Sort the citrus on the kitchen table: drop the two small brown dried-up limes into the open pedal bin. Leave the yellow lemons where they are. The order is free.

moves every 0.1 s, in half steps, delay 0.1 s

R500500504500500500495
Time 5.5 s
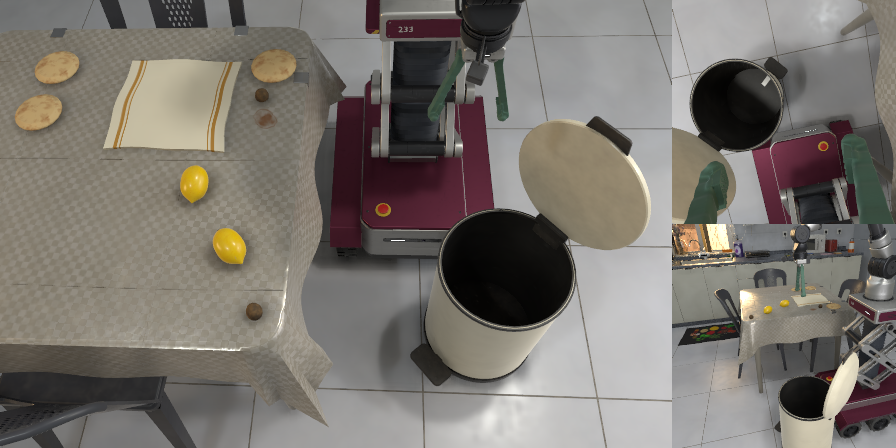C559 R544685410500600501400500505096e546572488

R488504497498500500500
R469512486494502500492
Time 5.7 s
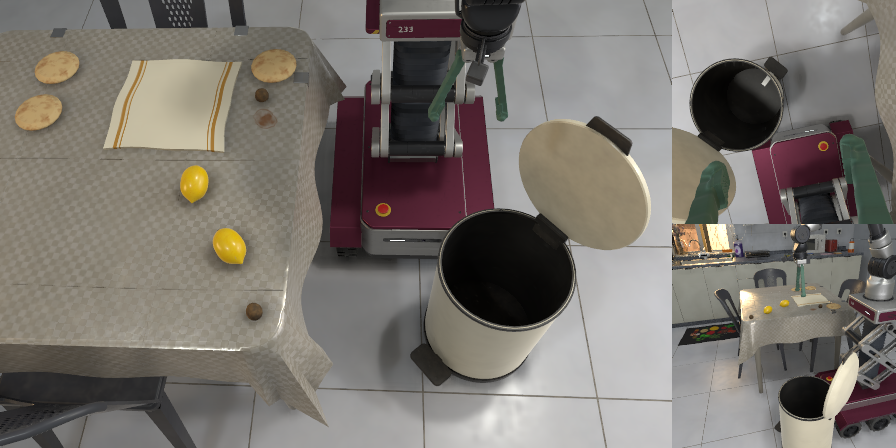C559 R543686409500600500400500505091e546572488

R446522474490504501500
R425530463488504501494
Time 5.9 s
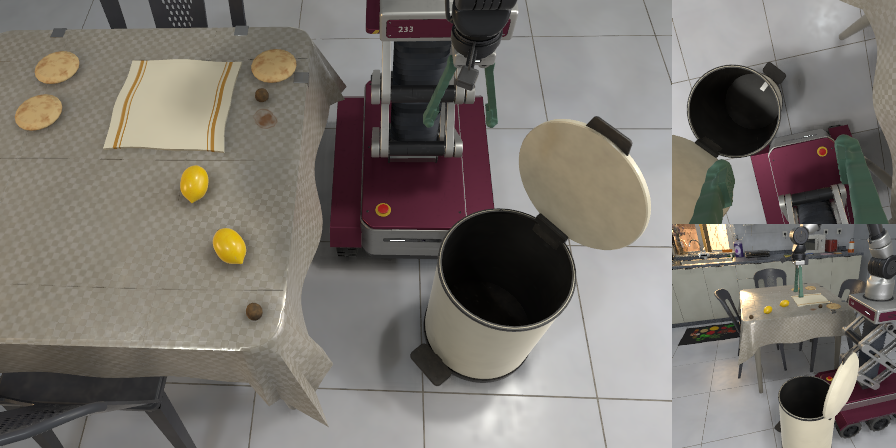C559 R537688406500600497400500507086e544573486

R411534456486504503500
R406534455486504503495
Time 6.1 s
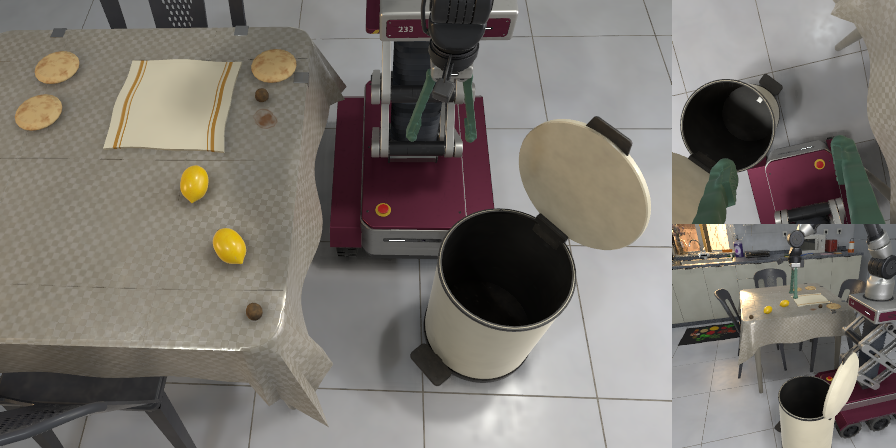C559 R528692401499600492400499508080e540575482

R404532455486504503500
R406530455484504503495
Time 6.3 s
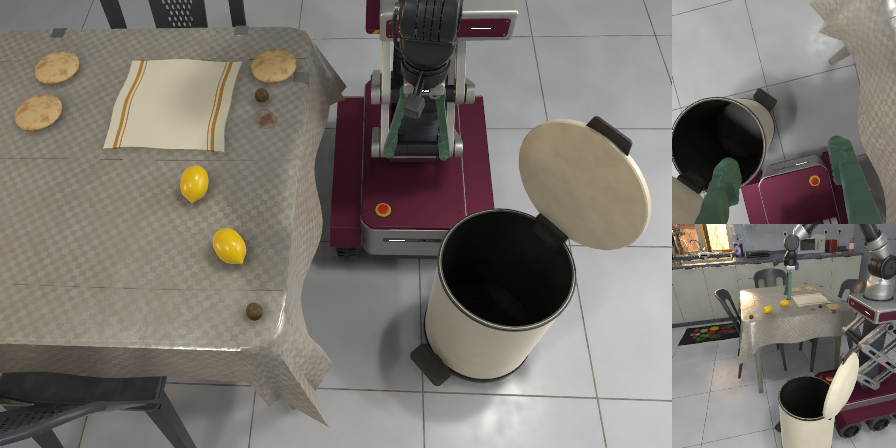C559 R517696396498599488400499510075e535578477

R406532453482504503500
R406532453484506501495
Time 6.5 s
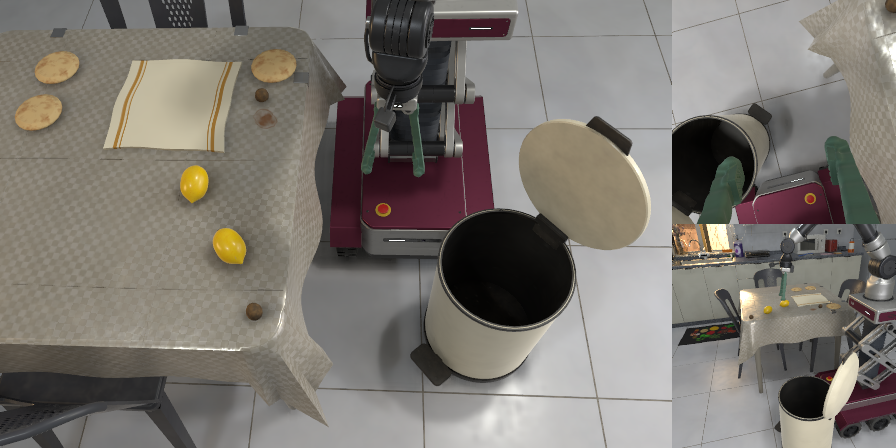C559 R507700390497598482401499511070e530582474

R406532455484506501500
R404532455482504503497
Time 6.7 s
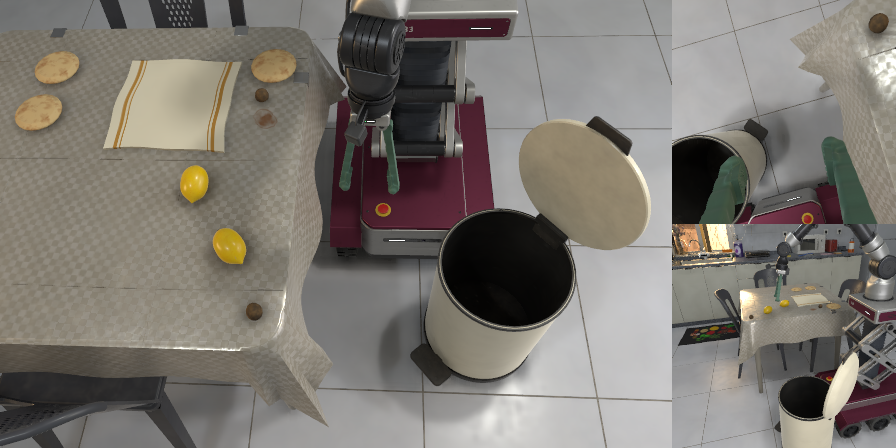C559 R499703386496598479401499513065e527584472

R406532455482504503500
R406534453484506503500
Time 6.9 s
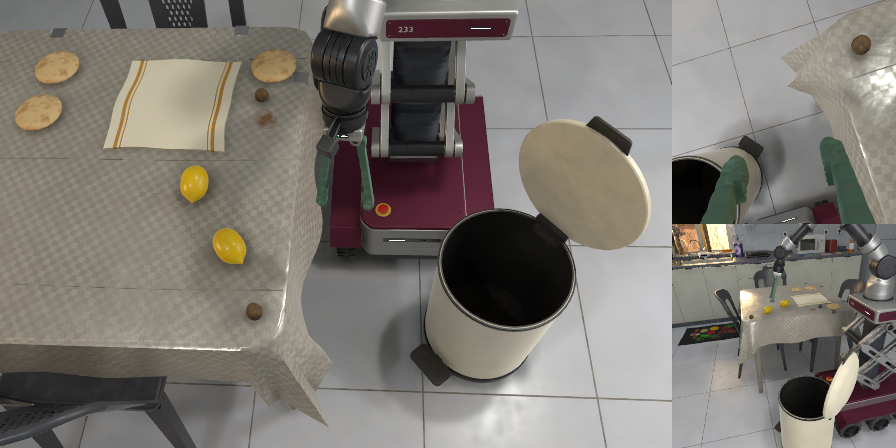C559 R486708380495596472401499515062e517590467

R408536453484506503500
R411538456484504501500
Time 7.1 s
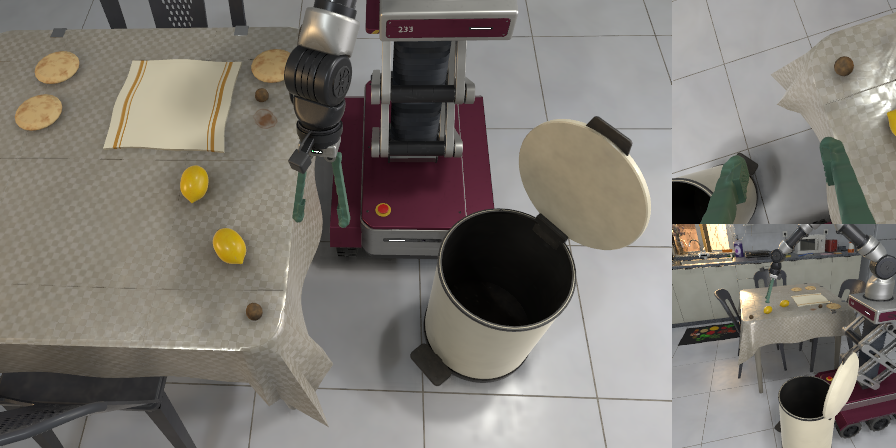C559 R476712374493594467402499518062e510596464

R413540458484504501500
R413544458486504503500
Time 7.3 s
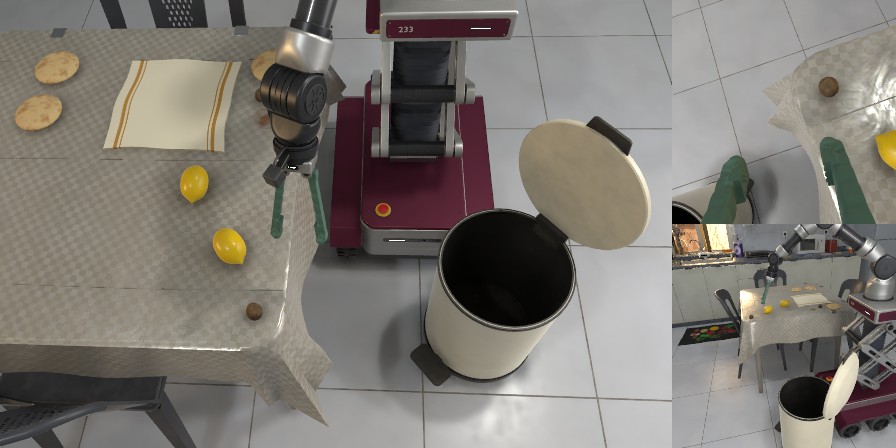C559 R466717369493592463402500519062e503603462

R419548458486502503500
R429550465488502501500
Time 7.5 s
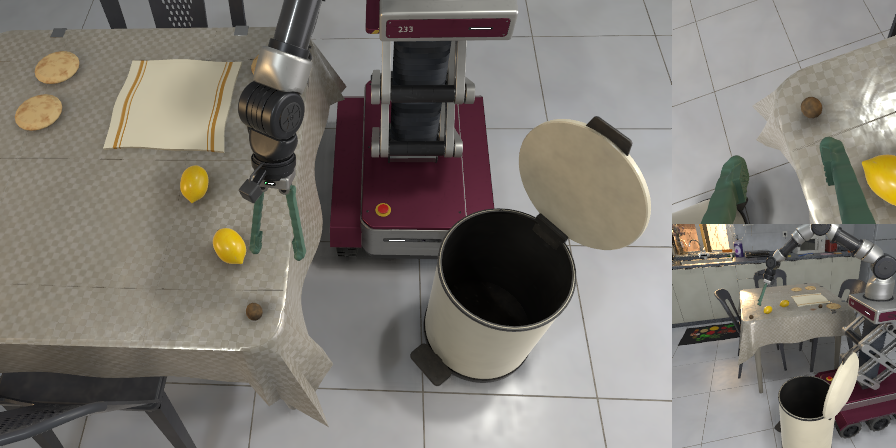C559 R457722364491591459402500520062e496612460

R446544476490502501500
R467534484
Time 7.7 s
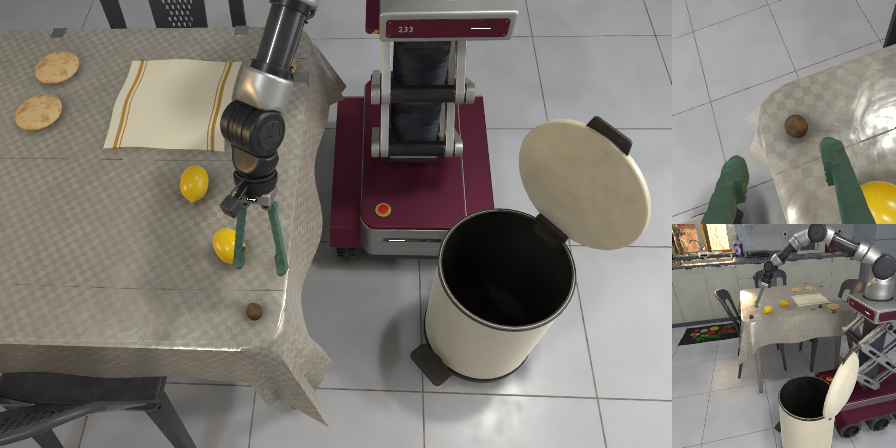C559 R450728361491590457402500521062e491619458

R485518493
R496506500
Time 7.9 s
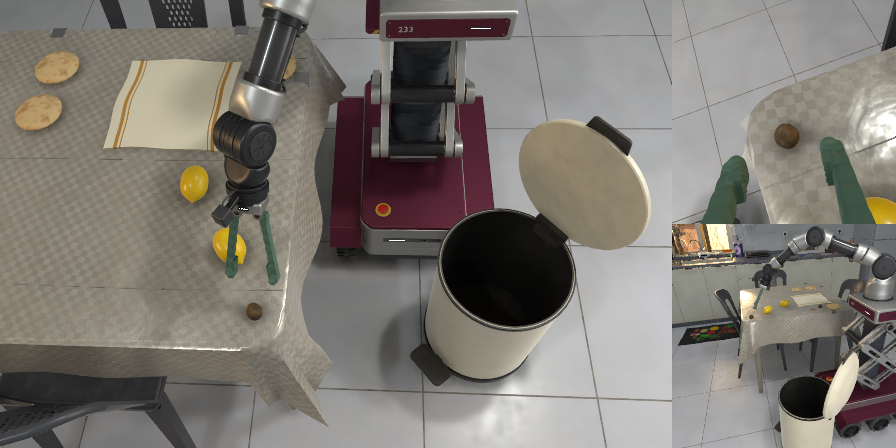C559 R448730360491589456402500521062e490622457

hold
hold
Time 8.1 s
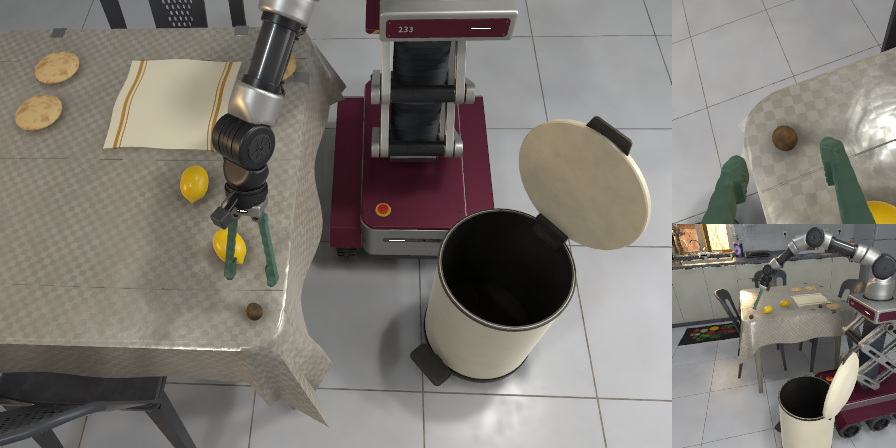C559 R448731360491589456402500521062e490623457

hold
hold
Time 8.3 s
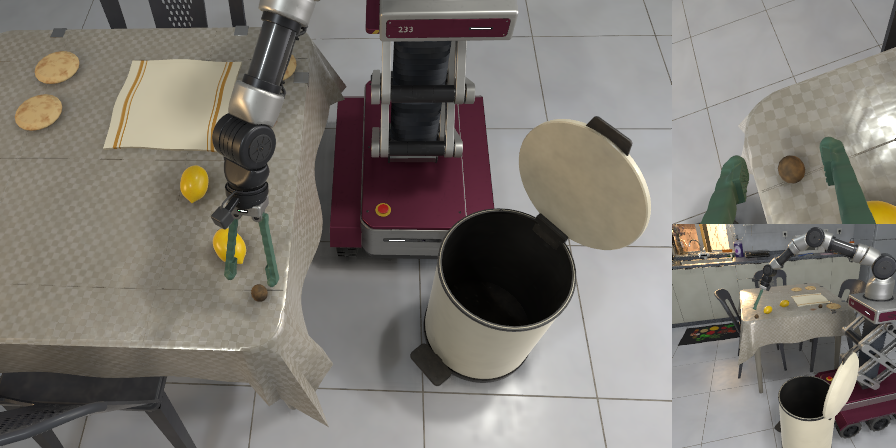C559 R448731360491589455402500521062e490622457

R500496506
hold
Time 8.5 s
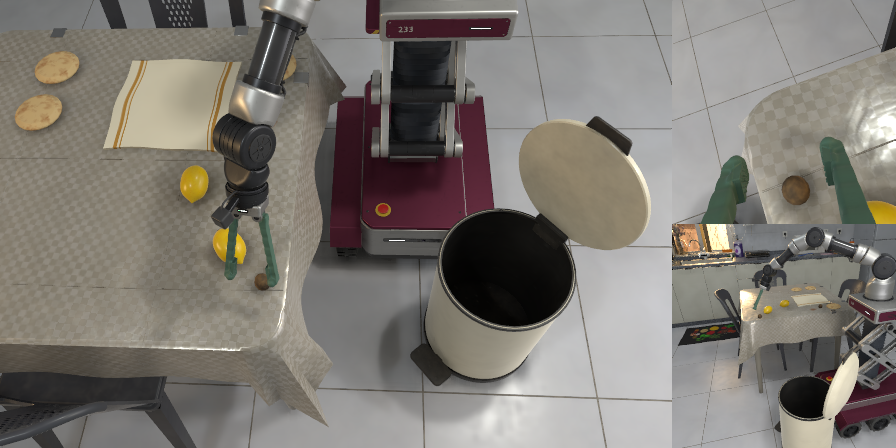C559 R448730360491589455402500521062e490622458

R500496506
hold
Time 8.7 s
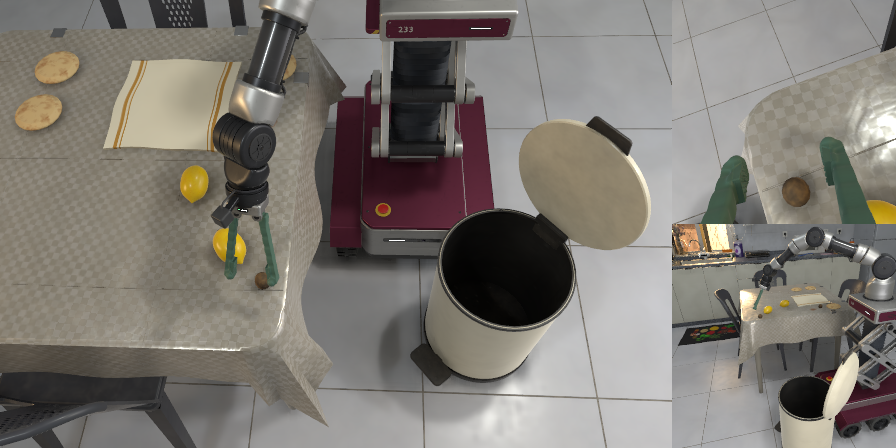C559 R448730360491589455402500521062e490622458

hold
R501500508502500500500
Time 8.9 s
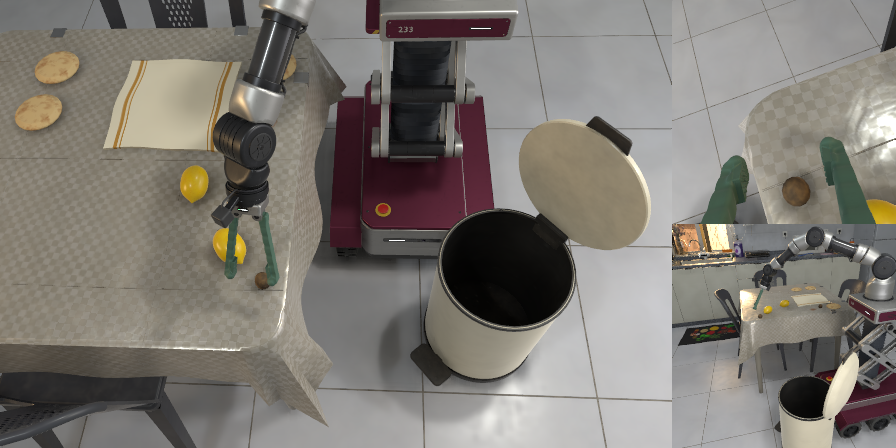C559 R448730360491589455402500521062e490622458

R502510522510494499500
R505522538518486499500
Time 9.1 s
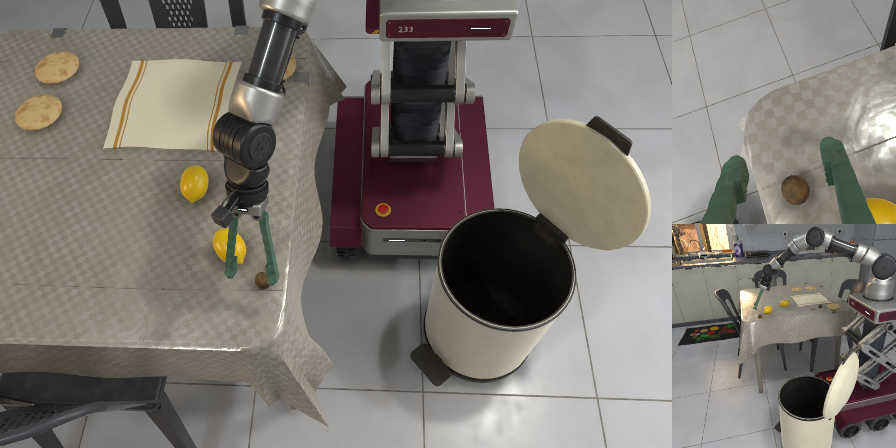C559 R448731361491590457402500520062e490622458

R507544542524480496500
R507562538528478496500
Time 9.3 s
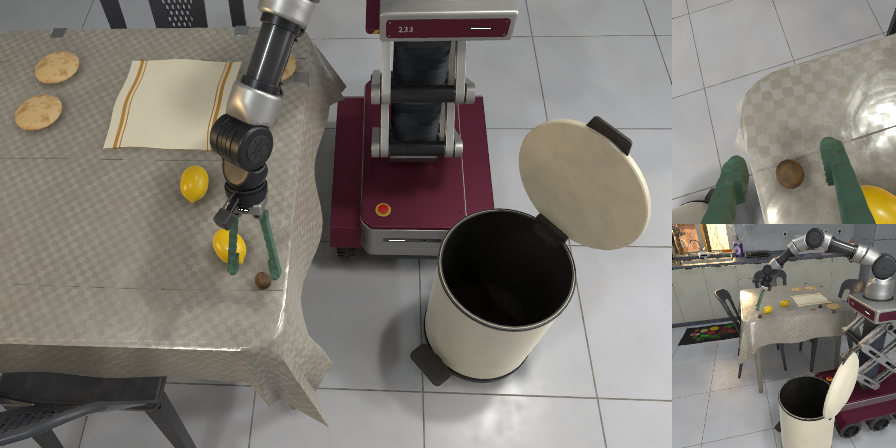C559 R449736366496594466401499511062e489626456

R506564522524482498500
R504554506518486499500
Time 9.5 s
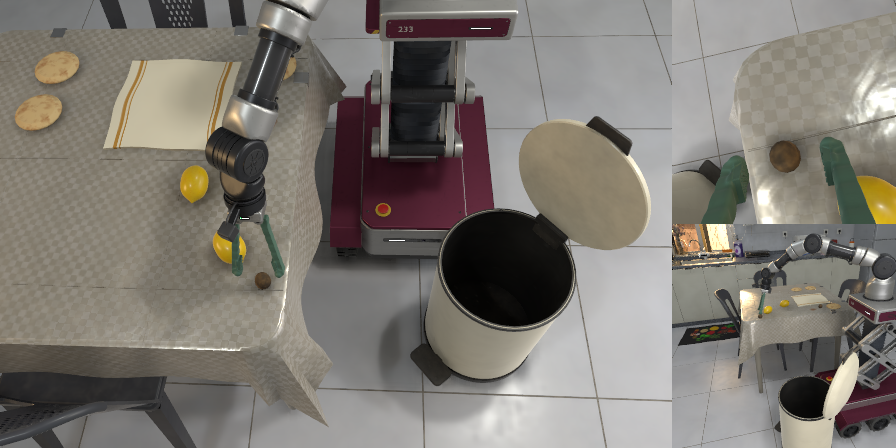C559 R449742368498596473400500505062e489630455

R504538502510492499500
R502524502
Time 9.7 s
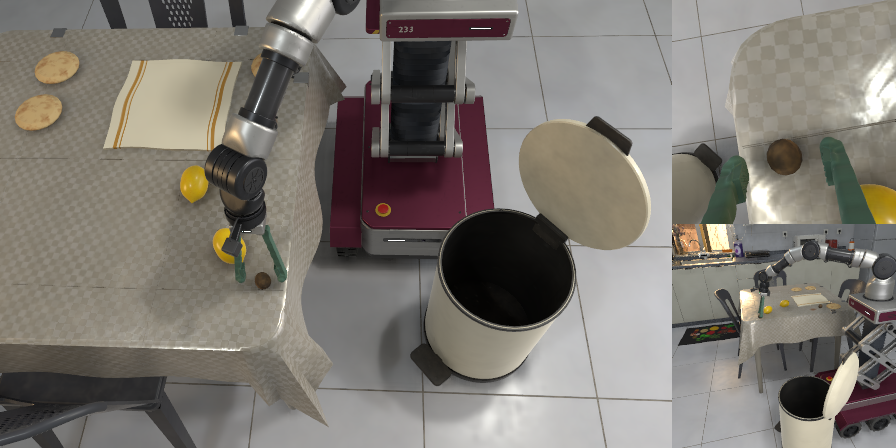C559 R450747367500598479400500501062e489639452

R502510504
hold
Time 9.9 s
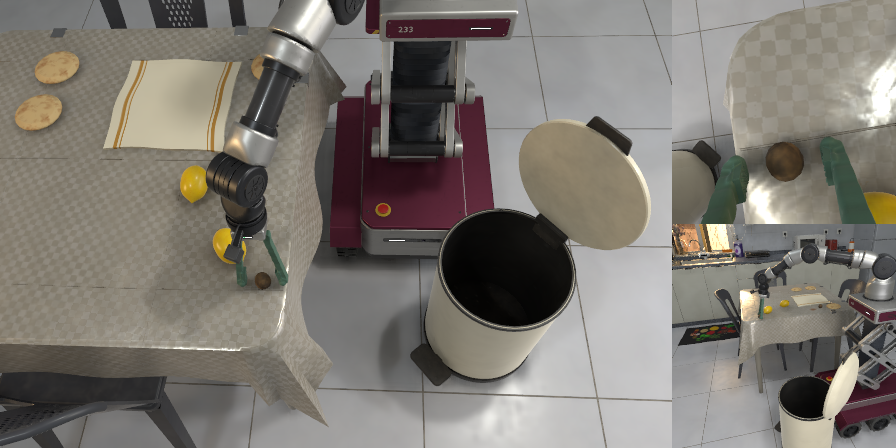C559 R450750367500598480400500500062e489643451

hold
R502496506500500500500
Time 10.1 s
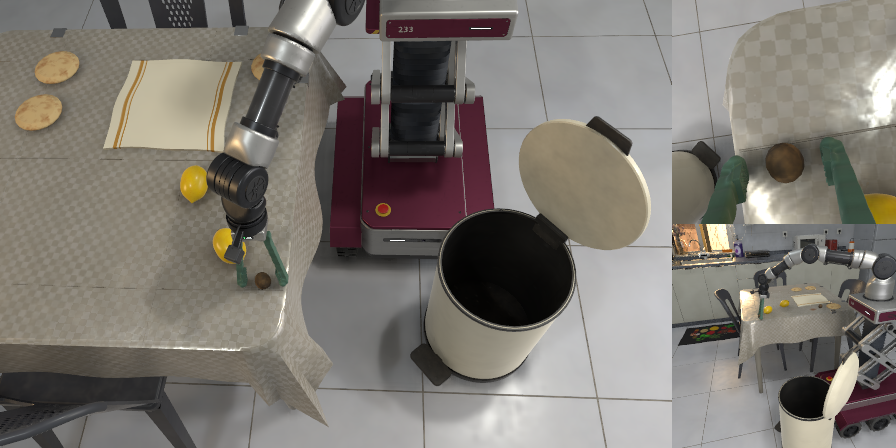C559 R450750367500598480400500500062e489643451

hold
hold
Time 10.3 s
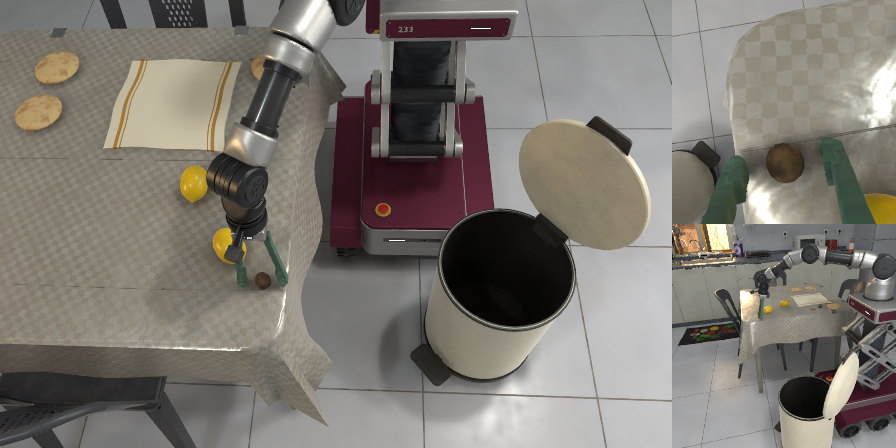C559 R450750367500598480400500500062e489643451

R501498508500500500467
hold
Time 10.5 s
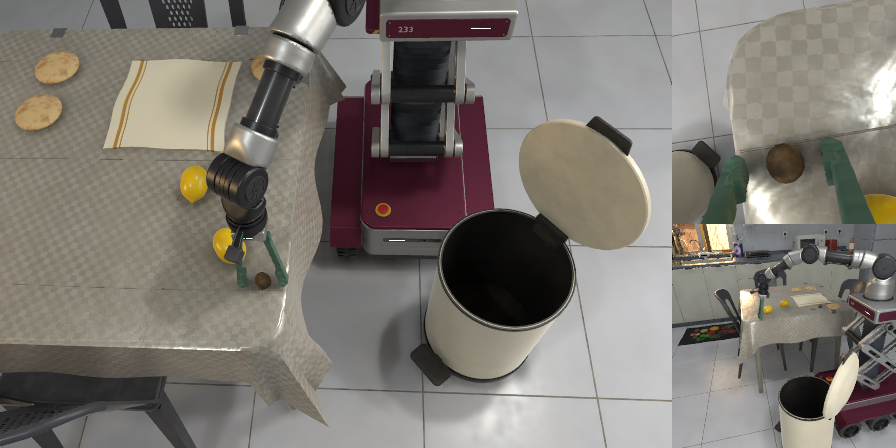C559 R450750367500598480400500500062e489643451

hold
hold
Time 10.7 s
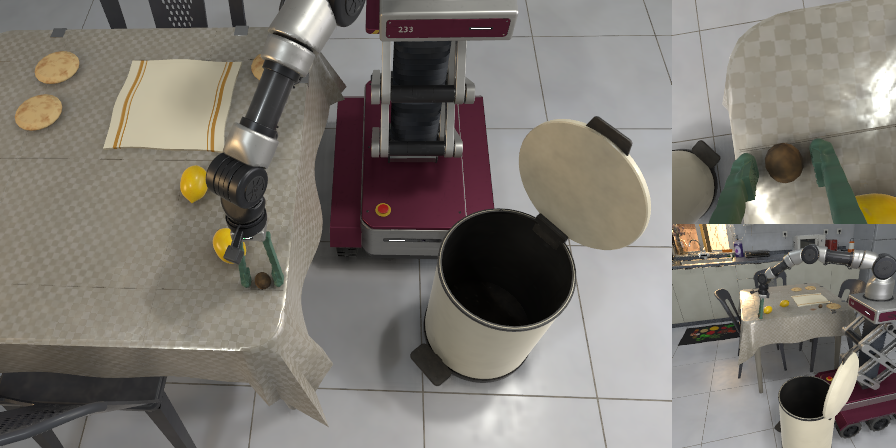C559 R449750367500598480400500500030e489643451

R502498506498500500497
hold
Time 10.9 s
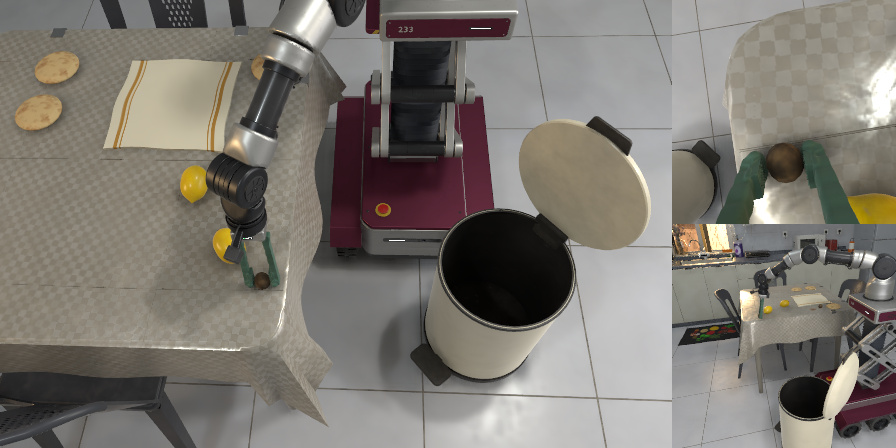C559 R449750367500598480400500500030e489643451

hold
R503498508500500500490
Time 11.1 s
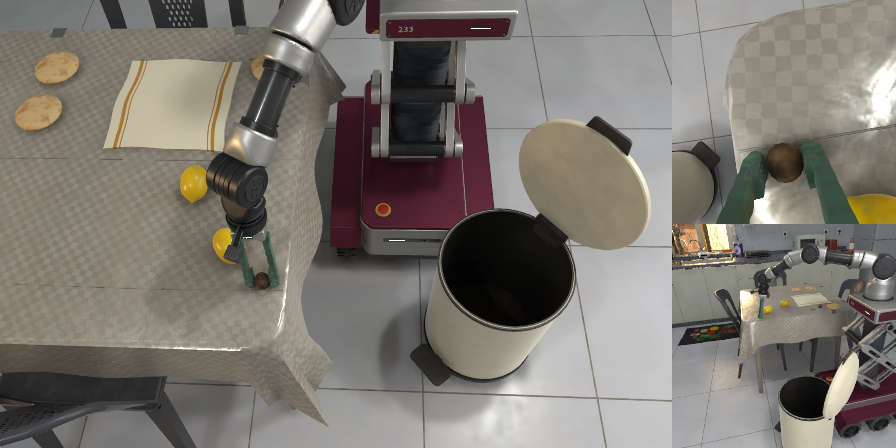C559 R449750367500598479400500500029e489643451

R503498508500500500490
R503486508
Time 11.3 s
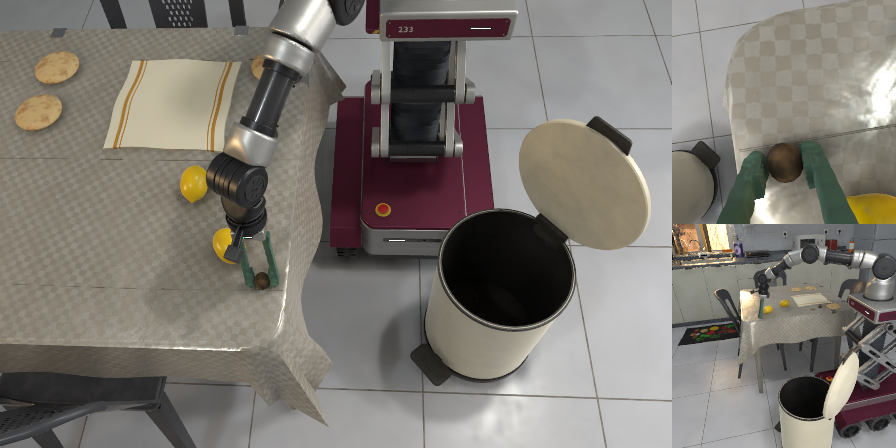C559 R450750367500598480400500500027e489643451

R503466512500500500510
R501442516
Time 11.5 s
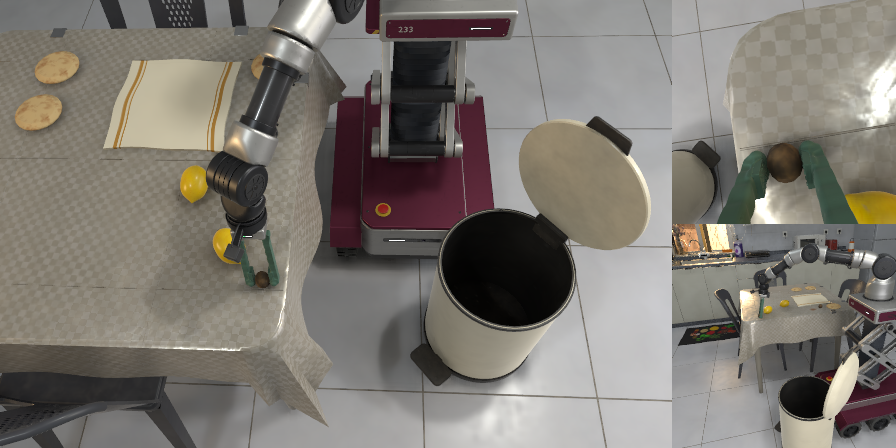C559 R450747367500598480400500500028e489640452

R502426522
R501428520500500500491
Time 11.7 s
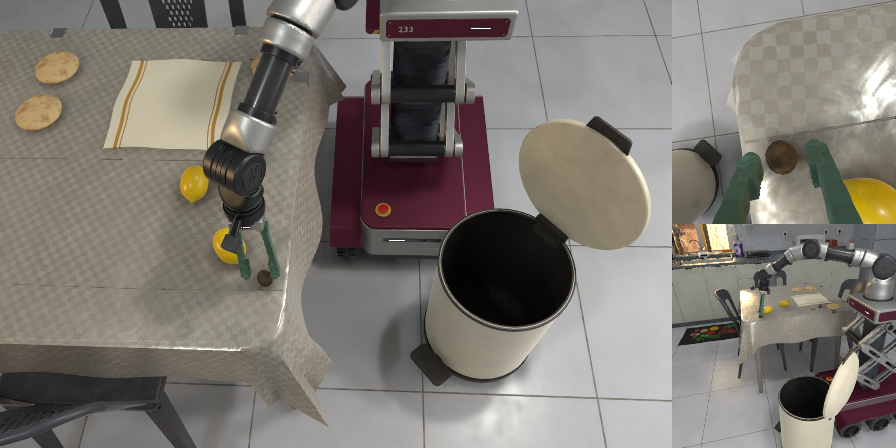C559 R450739369499598479400499500038e490632453

R501446516
R501474510
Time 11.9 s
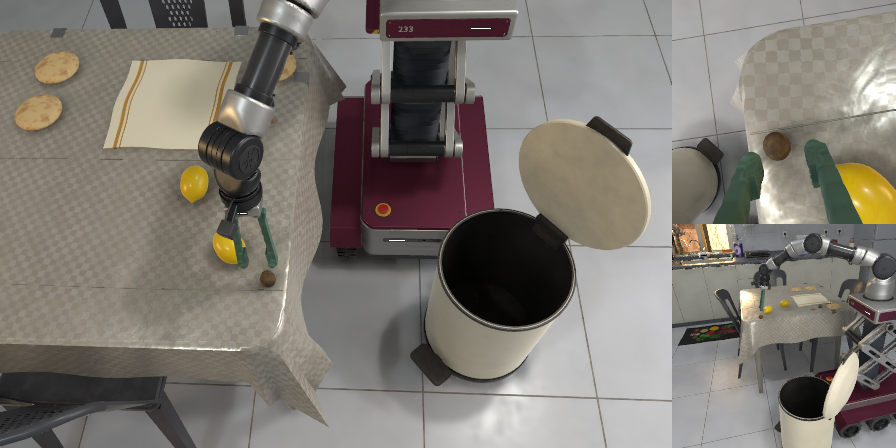C559 R450733370499598479400499500029e490627455

hold
hold
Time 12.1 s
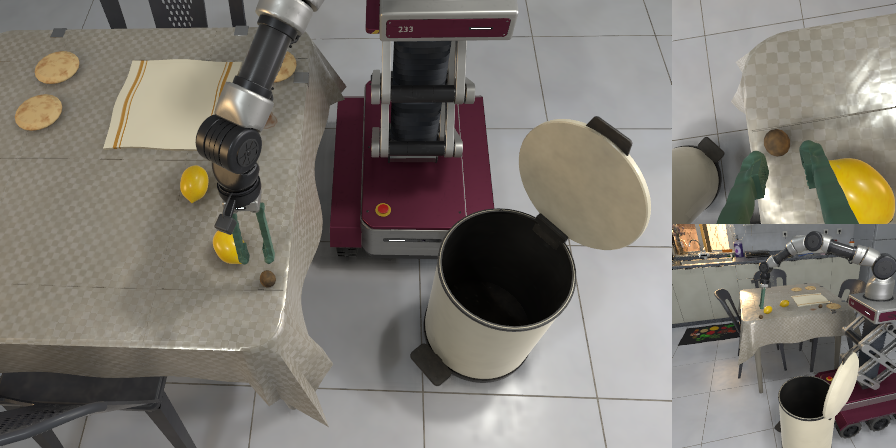C559 R449732371499598480400499500029e490627455

hold
R502498506500500500534
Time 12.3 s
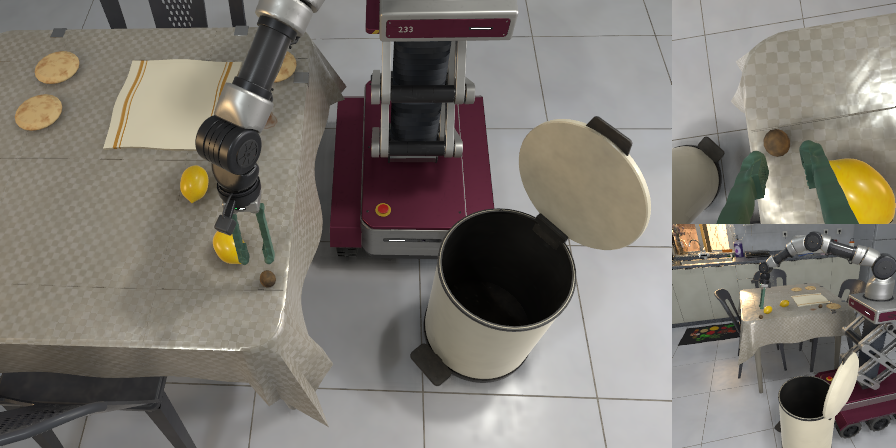C559 R449732371499598480400499500029e490627455

hold
hold
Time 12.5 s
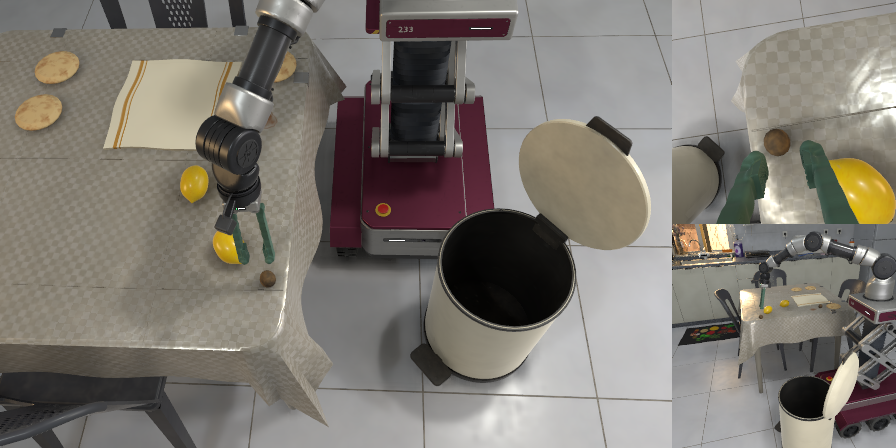C559 R450732371499598480400499500045e490627455

hold
hold
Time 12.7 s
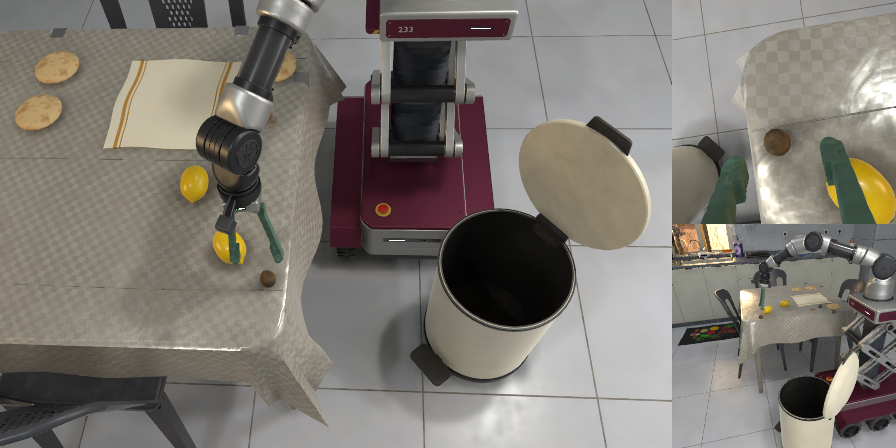C559 R450732371499598480400499500063e490627455

hold
R502502504
R506516502
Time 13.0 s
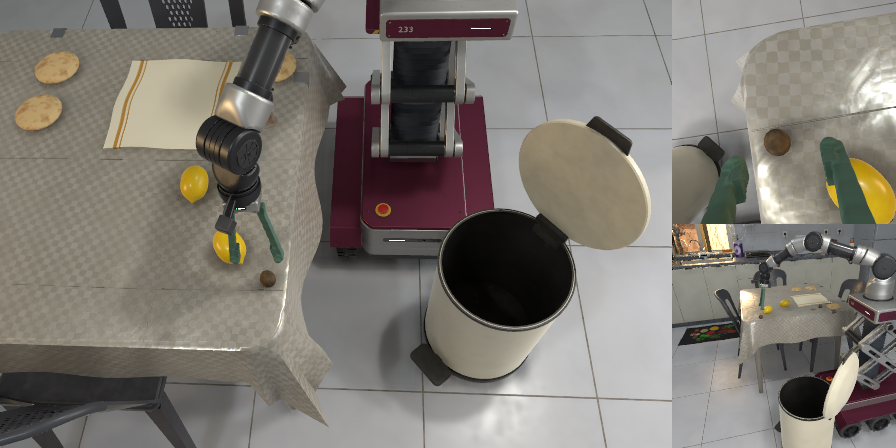C559 R450732371499598480400499500063e490627455

R510534499
R512550497
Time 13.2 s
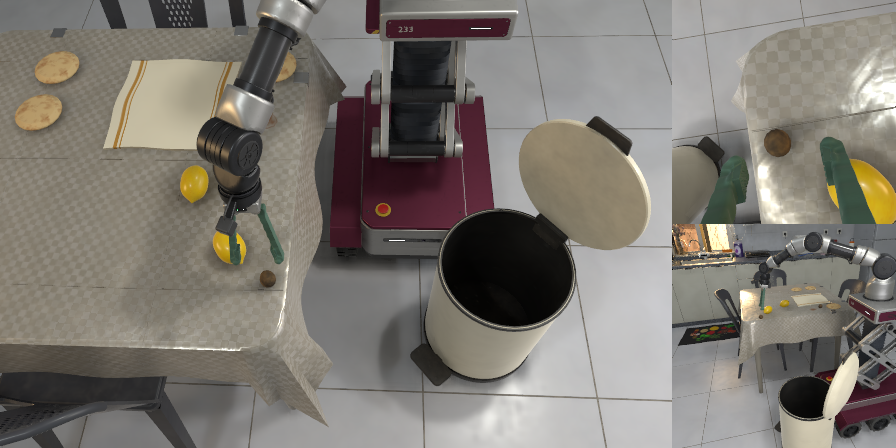C559 R450735370500598480400500500063e490630454

R510554495
R508550497
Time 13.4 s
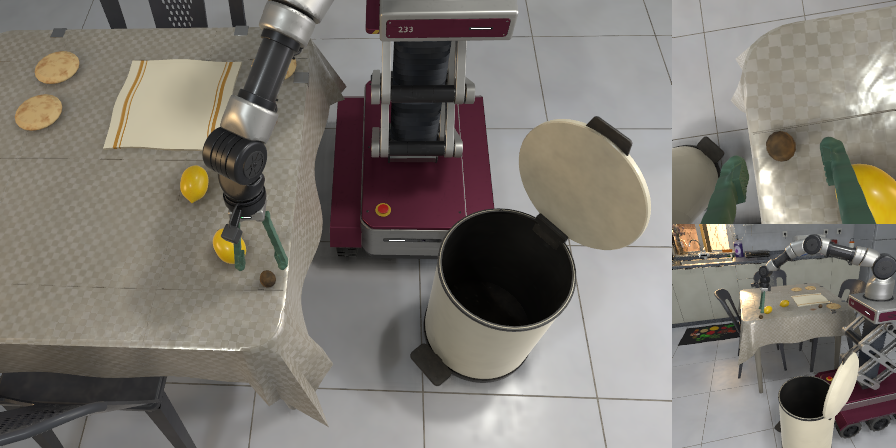C559 R451741369500598480400500500063e490634452

R504538498
R502528500
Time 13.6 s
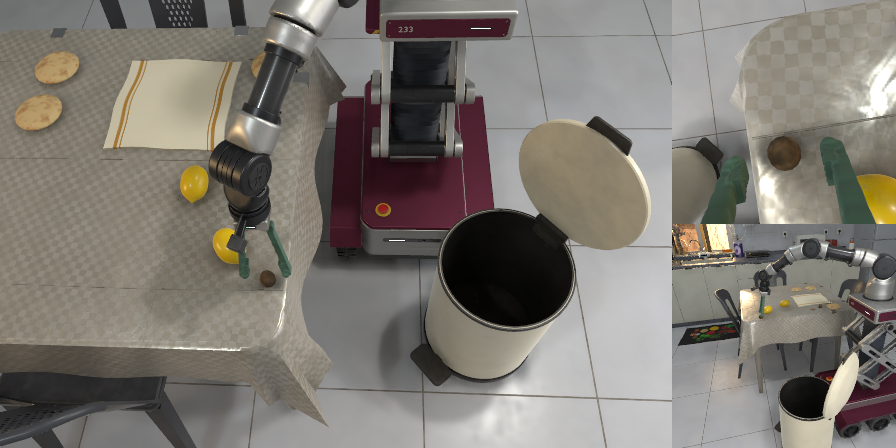C559 R452746369500598480400500500063e490638451

R502518502
R500506502
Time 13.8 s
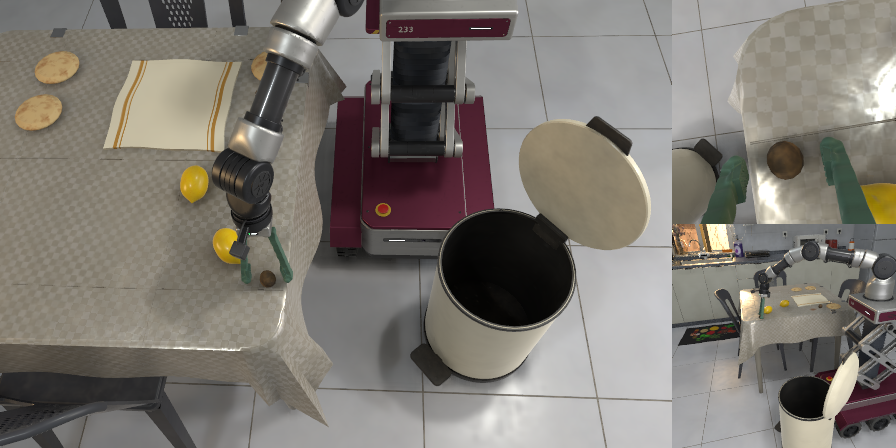C559 R452749368500598480400500500063e490640451

hold
hold
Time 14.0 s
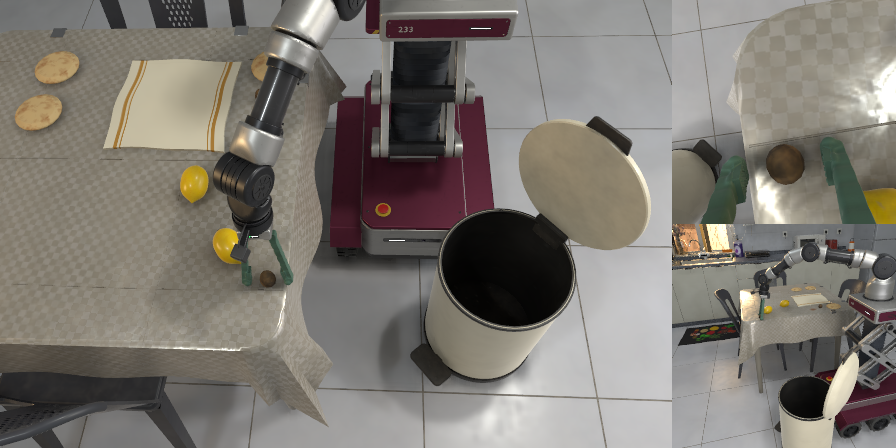C559 R452750367500598480400499500063e490641451

R503498508498500500464
hold
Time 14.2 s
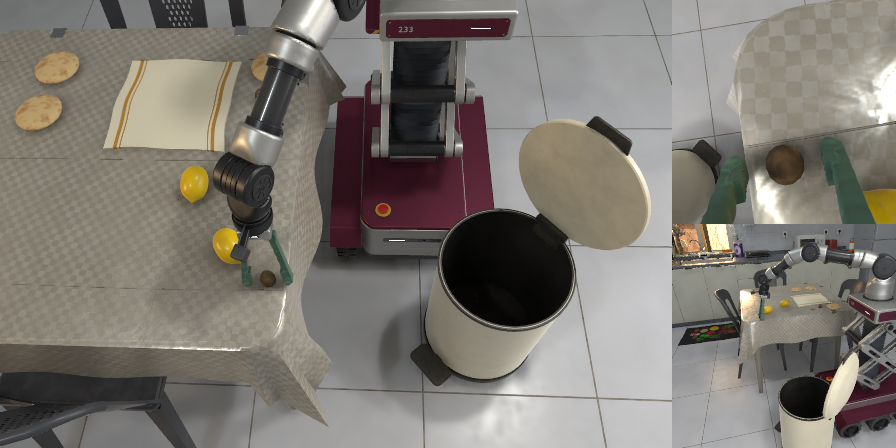C559 R452750368499598480400499500063e490640451

R500496506500500500500
hold
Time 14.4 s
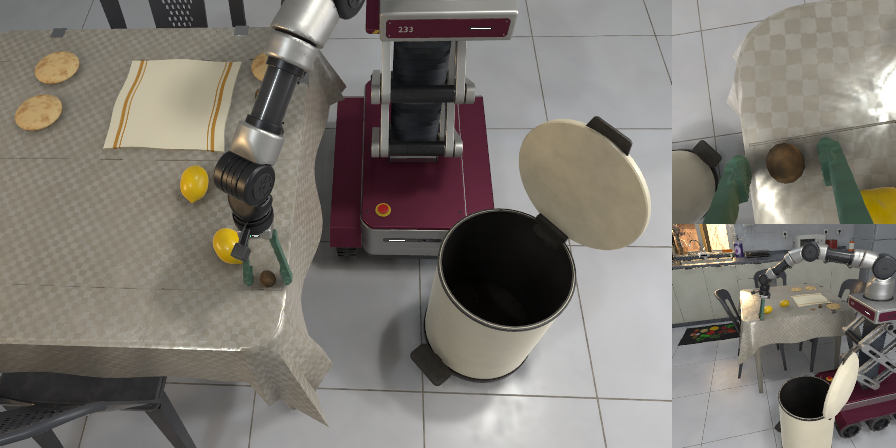C559 R452750368499598479400499500036e490640451

R502498506500500500494
hold
